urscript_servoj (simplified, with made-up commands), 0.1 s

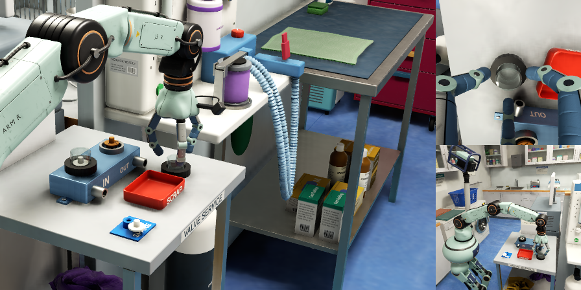R joints 14 53 45 2 73 -164, 642 -163 949, 0 0 -100, -86 51 -1, 56, tips 0 -36 146, 32 18 147, -31 18 147. Torso joints 267. Camera -712 -575 1603, 89 21 -41, 26 -97 6
servoj([0.2445, 0.9220, 0.7913, 0.0345, 1.2822, -2.8564])
rq_move(154)
set_thumb([0.000, -0.036, 0.146])
set_index([0.032, 0.018, 0.147])
set_middle([-0.031, 0.018, 0.147])
set_torso([0.267])

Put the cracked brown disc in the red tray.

servoj([0.2257, 0.8671, 0.8122, 0.0314, 1.3155, -2.8534])
rq_move(171)
set_thumb([0.000, -0.029, 0.147])
set_index([0.025, 0.014, 0.147])
set_middle([-0.024, 0.014, 0.147])
